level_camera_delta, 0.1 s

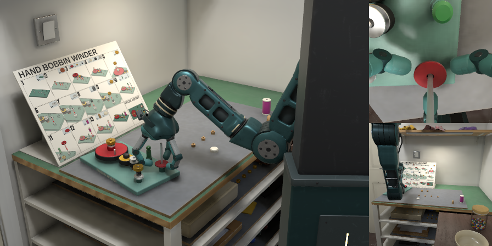R -74 621 1125, 0 100 -1, 98 0 19, 48, tips 0 -32 136, 28 16 137, -28 16 137. Base. Camera 664, -1 40 91, 100 2 0

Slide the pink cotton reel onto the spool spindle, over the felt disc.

R500495500500500500499t500500500i500500500m500500500
